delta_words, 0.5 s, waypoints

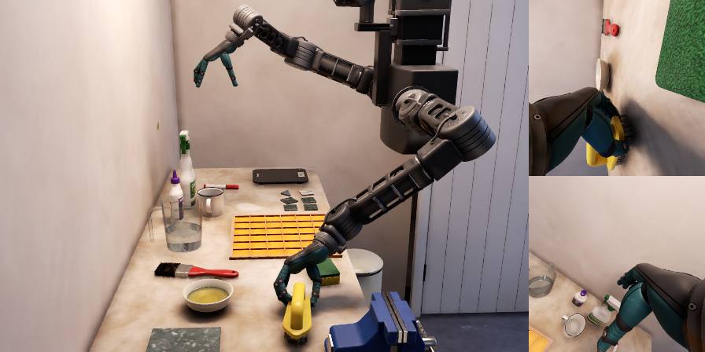R -156 260 1780, 0 100 0, -100 0 -6, 96, tips 15 -12 123, 21 106 124, 4 106 125, -13 107 122. L 73 673 1138, -6 68 -73, 100 -1 -9, 43, tips 15 -17 124, 21 -73 125, 4 -76 125, -12 -68 122. Camera 702, 0 31 95, 100 1 0

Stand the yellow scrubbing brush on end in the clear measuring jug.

R right 0 L left 10 up 63 away 10 tipaway 3 ccw 2 tipleft 2 close 15t502477495i500515497m500508498r500500500
